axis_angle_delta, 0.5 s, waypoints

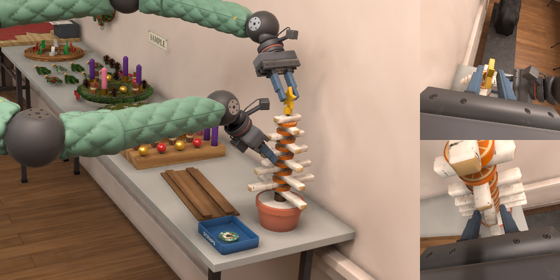R 1046 124 950, 57 43 -70, 60 -80 0, 38. L 1084 156 1107, 42 -57 -71, -80 -60 0, 28. Camera 1139 -1582 1628, -14 93 -35, 99 16 4

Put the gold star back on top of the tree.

right position: -6.9 -5.2 0.8
left position: -3.6 4.7 6.0
